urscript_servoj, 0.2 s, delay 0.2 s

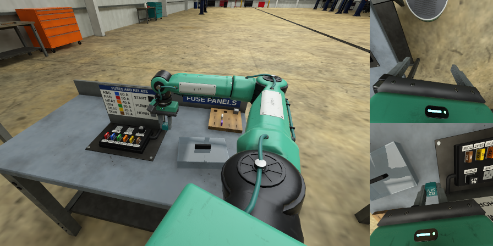R joints 78 85 -78 108 -91 90 -87, 477 -523 118, 0 0 -100, 94 34 0, 27. L joints 128 39 -97 108 -57 97 -111, 480 147 372, 0 0 -100, 0 100 0, 110. Torso joints 622. Base. Head -58 37. Camera 100 -76 576, 42 -68 -61, -85 -53 0
servoj([1.3588, 1.4841, -1.3531, 1.8839, -1.5888, 1.5757, -1.5211]) # right
rq_move(193) # right
servoj([2.2278, 0.6743, -1.7012, 1.8800, -1.0004, 1.6877, -1.9345]) # left
rq_move(0) # left
set_torso([0.622])
set_base([0.000, 0.000, 0.0000])
set_head([-1.0164, 0.6491])

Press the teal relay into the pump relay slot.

servoj([1.4507, 1.2196, -1.4214, 1.6121, -1.6167, 1.5979, -1.5305]) # right
rq_move(254) # right
servoj([2.2291, 0.6752, -1.7003, 1.8810, -0.9987, 1.6883, -1.9336]) # left
set_base([0.000, 0.000, 0.0002])
